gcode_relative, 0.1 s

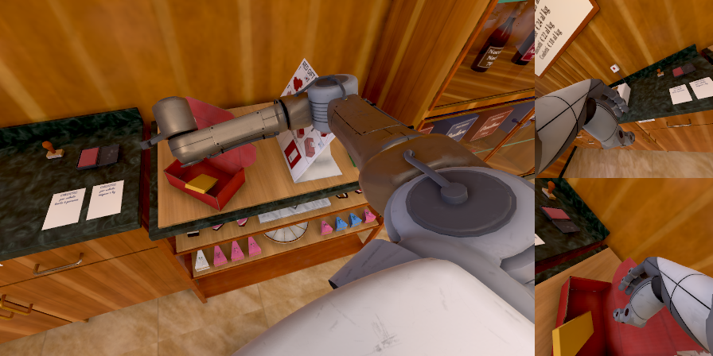R 711 -187 216, 9 -19 -98, 98 -18 13, 38, tips 14 24 134, 25 78 136, 6 78 135, -11 78 131. L 562 454 401, 21 1 -98, -97 -9 -21, 40, tips 14 -22 134, 25 -79 136, 6 -78 135, -11 -79 132. Base. Head -36 50. Camera 118 -45 719, 52 -38 -76, -59 -81 0

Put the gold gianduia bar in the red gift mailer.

T1 G91 G1 X-4.5 Y1.1 Z-10.0 A1.7 B-0.3 C5.7 S57.5
T1 M100 (thumb) -0.6 -3.5 0.0
T1 M100 (index) 0.0 3.4 0.0
T1 M100 (middle) 0.0 3.6 0.0
T1 M100 (ring) 0.0 3.7 0.0
T2 G91 G1 X0.2 Y0.4 Z-0.3 A0.0 B0.0 C0.0 S40.2
